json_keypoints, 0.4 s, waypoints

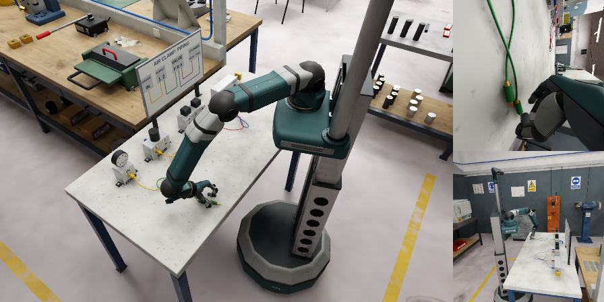R 337 290 23, -64 8 -76, -9 -100 -3, 13, tips 17 27 106, 17 67 108, 7 43 74. Base. Camera 106 1005 1105, 17 -67 -72, -97 -24 0
{"arm": {"points": [413.5, 280.7, 114.8, 338.0, 306.7, 23.7, 335.2, 273.7, 22.7], "thumb": [17.0, 26.8, 106.1], "index": [17.3, 66.6, 107.6], "middle": [6.5, 43.1, 73.9]}, "base": [0.0, 0.0, 0.000]}

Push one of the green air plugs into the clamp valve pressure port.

{"arm": {"points": [412.3, 280.9, 95.4, 336.8, 307.1, 4.4, 333.9, 273.5, 3.3], "thumb": [17.4, 26.9, 106.2], "index": [17.2, 66.7, 107.3], "middle": [6.5, 43.2, 74.0]}, "base": [0.1, 0.0, -0.001]}
